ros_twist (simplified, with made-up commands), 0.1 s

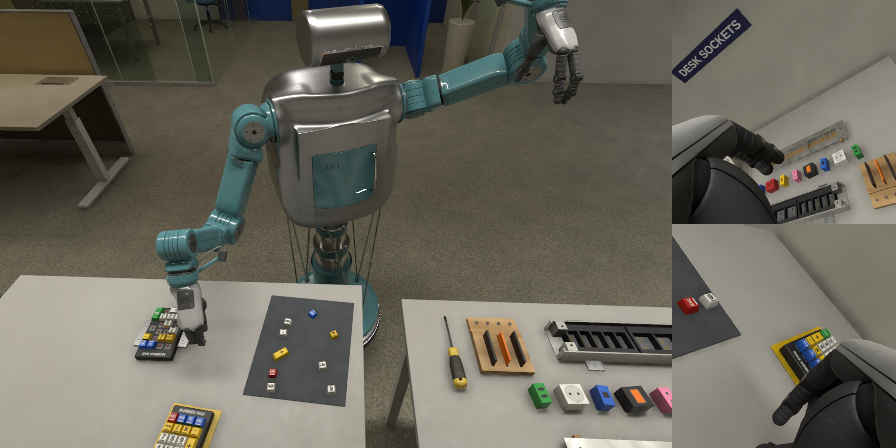R 428 -469 69, -1 -1 -100, 99 -17 0, 10, tips 15 29 124, 15 65 125, 6 43 71. L 397 320 530, 0 0 -100, -100 0 0, 96, tips 15 12 123, 21 -106 124, 4 -106 125. Base. Camera 939 -332 819, -69 26 -68, 35 94 0

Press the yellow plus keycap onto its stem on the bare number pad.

right_twist: {linear: {x: 0.138, y: 0.259, z: -0.029}, angular: {x: 0.01, y: -0.01, z: 0.65}}
right_gripper: {position: 0.010}
right_thumb: {thumb_x: 0.000, thumb_y: 0.000, thumb_z: 0.000}
right_index: {index_x: 0.000, index_y: 0.000, index_z: 0.000}
right_middle: {middle_x: 0.000, middle_y: 0.000, middle_z: 0.000}
left_twist: {linear: {x: 0.000, y: 0.000, z: 0.000}, angular: {x: 0.00, y: 0.00, z: 0.00}}
left_gripper: {position: 0.096}
left_thumb: {thumb_x: 0.000, thumb_y: 0.000, thumb_z: 0.000}
left_index: {index_x: 0.000, index_y: 0.000, index_z: 0.000}
left_middle: {middle_x: 0.000, middle_y: 0.000, middle_z: 0.000}
cmd_vel: {linear: {x: 0.000, y: 0.000}, angular: {z: 0.00}}
